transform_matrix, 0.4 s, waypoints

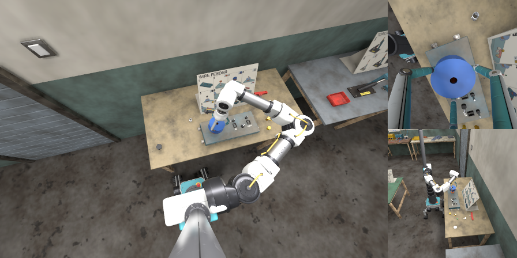R 421 -243 131, -2 2 -100, 65 -76 -3, 57, tips 0 -34 197, 29 20 199, -29 21 199. Base. Camera 119 -23 975, 35 -8 -93, -24 -97 0
matrix: 0.760 0.649 -0.024 0.421 0.650 -0.760 0.021 -0.243 -0.004 -0.031 -1.000 0.131; gripper: 0.057; thumb: 0.000 -0.034 0.197; index: 0.029 0.020 0.199; middle: -0.029 0.021 0.199
base: 0.000 0.000 0.000

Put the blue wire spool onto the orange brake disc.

matrix: 0.761 0.647 0.042 0.419 0.649 -0.759 -0.056 -0.241 -0.004 0.070 -0.998 0.129; gripper: 0.042; thumb: 0.000 -0.012 0.192; index: -0.017 0.000 0.180; middle: 0.015 -0.002 0.181
